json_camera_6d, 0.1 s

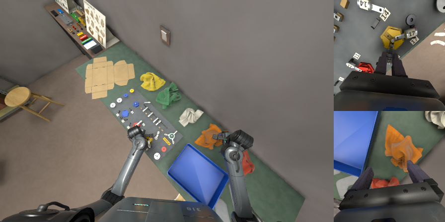R 339 205 698, 0 36 93, 7 -93 36, 94. L -188 204 851, 0 37 93, -27 90 -35, 19. Base. Camera 928, 0 -36 -93
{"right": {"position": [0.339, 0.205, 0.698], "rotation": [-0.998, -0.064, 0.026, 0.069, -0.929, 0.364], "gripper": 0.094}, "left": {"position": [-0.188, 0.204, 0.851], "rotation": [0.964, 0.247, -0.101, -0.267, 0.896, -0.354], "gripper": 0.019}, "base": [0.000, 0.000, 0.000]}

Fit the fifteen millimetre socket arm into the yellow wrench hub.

{"right": {"position": [0.338, 0.205, 0.698], "rotation": [-0.998, -0.064, 0.025, 0.069, -0.929, 0.364], "gripper": 0.094}, "left": {"position": [-0.188, 0.206, 0.856], "rotation": [0.963, 0.251, -0.099, -0.269, 0.896, -0.352], "gripper": 0.000}, "base": [0.000, 0.000, 0.000]}
